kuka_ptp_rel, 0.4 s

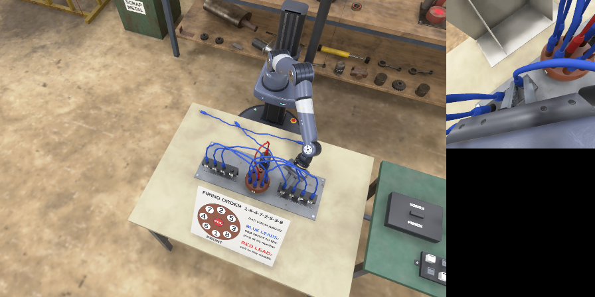R joints -31 60 57 -45 47 80, 695 243 131, 58 -26 -77, -39 -92 1, 15. Torso joints 539. Base. Camera 1329 211 1529, -45 -20 -87, -37 93 -3

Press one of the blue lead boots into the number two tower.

PTP_REL {A1 0.01, A2 0.01, A3 -0.01, A4 -0.06, A5 0.09, A6 0.01}
GRIP(27.3)
